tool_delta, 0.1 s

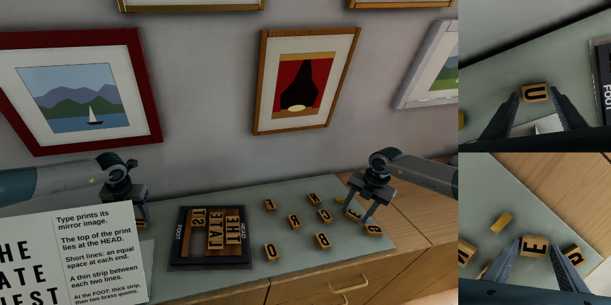R 474 677 492, 0 100 0, 71 0 -71, 61. L -326 659 455, 0 100 7, 100 0 -2, 62. Base. Camera 719, 0 62 78, 100 0 0

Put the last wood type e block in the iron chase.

R501500500500500500480 L500500500500500500500 B500500500
